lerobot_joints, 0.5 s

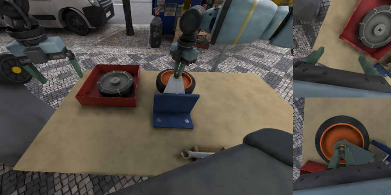R joints -35 135 69 89 106 -85 -64, 570 -286 129, 1 1 -100, -97 -26 -1, 18. L joints 135 30 -84 79 -82 104 -130, 584 183 197, 0 1 -100, -1 -100 -1, 110. Torso joints 329. Base. Camera 213 -22 426, 63 -19 -76, -29 -96 0
{"right_j1.pos": -34.8, "right_j2.pos": 135.3, "right_j3.pos": 68.8, "right_j4.pos": 89.2, "right_j5.pos": 106.1, "right_j6.pos": -85.2, "right_j7.pos": -64.1, "right_grip.pos": 16, "left_j1.pos": 134.5, "left_j2.pos": 30.2, "left_j3.pos": -84.1, "left_j4.pos": 79.5, "left_j5.pos": -82.0, "left_j6.pos": 103.7, "left_j7.pos": -129.8, "left_grip.pos": 100, "t1.pos": 329.0, "forward.pos": 0.0, "left.pos": 0.0, "turn_left.pos": 0.0}

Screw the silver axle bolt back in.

{"right_j1.pos": -32.3, "right_j2.pos": 136.1, "right_j3.pos": 64.9, "right_j4.pos": 89.2, "right_j5.pos": 108.3, "right_j6.pos": -83.3, "right_j7.pos": -1.6, "right_grip.pos": 0, "left_j1.pos": 134.5, "left_j2.pos": 30.3, "left_j3.pos": -84.1, "left_j4.pos": 79.6, "left_j5.pos": -82.0, "left_j6.pos": 103.7, "left_j7.pos": -129.8, "left_grip.pos": 100, "t1.pos": 329.4, "forward.pos": -0.1, "left.pos": 0.1, "turn_left.pos": 0.0}
